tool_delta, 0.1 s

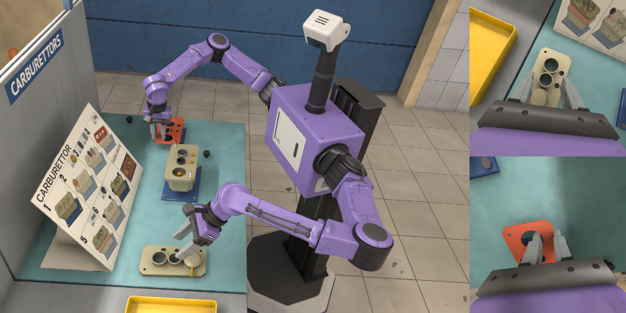R -214 889 1172, 0 100 0, -100 0 1, 26. L -74 849 641, -62 77 -14, -23 0 97, 54. Base. Camera 929, 5 64 77, 100 -8 0

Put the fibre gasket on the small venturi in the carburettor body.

R512492470500500500490 L500500500 B500500500
